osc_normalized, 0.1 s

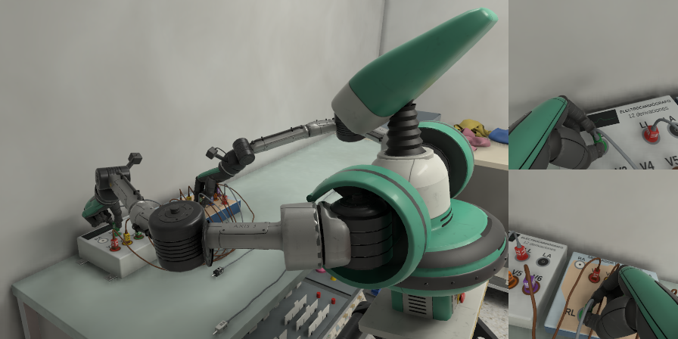R 664 -68 879, 4 37 -93, 98 -18 -3, 0, tips 14 37 124, 16 58 126, 7 45 63, -10 43 56, -22 42 51. L 746 182 895, 3 -38 -92, -98 -18 5, 1, tips 16 -37 124, 16 -59 125, 7 -45 63, -10 -43 56, -22 -42 51. Base. Camera -134 798 1419, 53 -77 -34, -82 -57 2

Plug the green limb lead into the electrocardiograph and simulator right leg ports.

[0.000, 0.000, 0.000, 0.000, 0.000, 0.000, 1.00, 0.000, 0.000, 0.000, 0.000, 0.000, 0.000, 0.000, 0.000, 0.000, 0.000, 0.000, 0.000, 0.000, 0.000, 0.000, 0.001, 0.000, -0.008, 0.000, 0.000, 0.000, 1.00, 0.002, -0.019, -0.006, 0.005, 0.020, -0.012, 0.000, 0.000, 0.000, 0.000, 0.000, 0.000, 0.000, 0.000, 0.000, 0.000, 0.000, 0.000]
